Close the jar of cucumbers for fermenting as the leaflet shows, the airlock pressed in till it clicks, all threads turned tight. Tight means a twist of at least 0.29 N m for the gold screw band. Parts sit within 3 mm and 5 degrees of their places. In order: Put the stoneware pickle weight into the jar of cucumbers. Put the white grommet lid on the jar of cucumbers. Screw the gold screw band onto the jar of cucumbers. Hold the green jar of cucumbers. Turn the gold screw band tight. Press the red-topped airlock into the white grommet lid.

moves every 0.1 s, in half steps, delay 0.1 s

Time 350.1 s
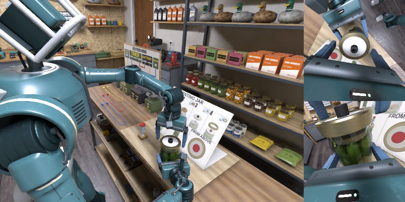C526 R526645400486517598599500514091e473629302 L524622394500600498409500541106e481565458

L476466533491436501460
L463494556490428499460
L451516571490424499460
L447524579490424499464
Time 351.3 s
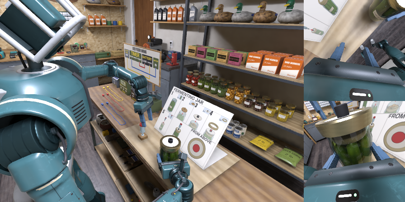C526 R526645400486517598599500514091e473630302 L497627437519598492462500408058e437572503

L454522579499424491500
L466522564499430491500
L481528544500442493500
L493538529502458496500e491508501
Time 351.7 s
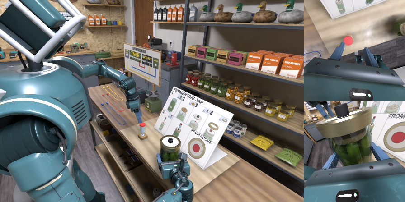C526 R526645400486517598599500514091e473630302 L488632452527596503514499401058e423573507

L501534516503476498500
L502518506502490499500
hold
hold
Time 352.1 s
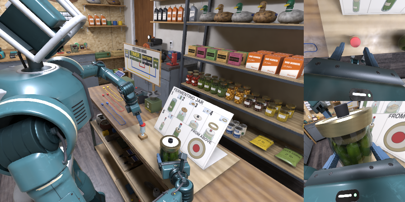C526 R526645400486517598599500514091e473629302 L488637455527596508529500404058e423574506

hold
L511520502
L519540504
L521550505
